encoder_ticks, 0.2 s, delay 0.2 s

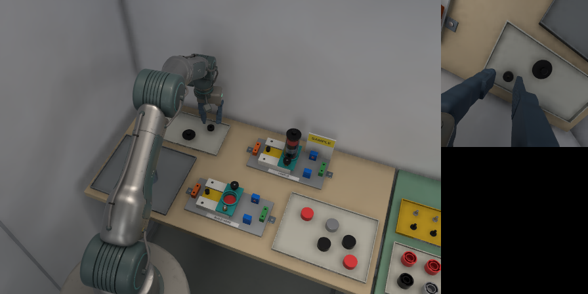R joints -18 56 71 0 53 -8, 678 210 74, -1 -1 -100, -44 90 0, 36. Torso joints 249. Base. Camera -148 -421 1261, 50 35 -79, 55 -84 -2
1843,2683,2860,2044,2655,1958,36,249,0,0,2048

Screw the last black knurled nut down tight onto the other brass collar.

1837,2725,2837,2046,2631,1966,37,249,0,0,2048
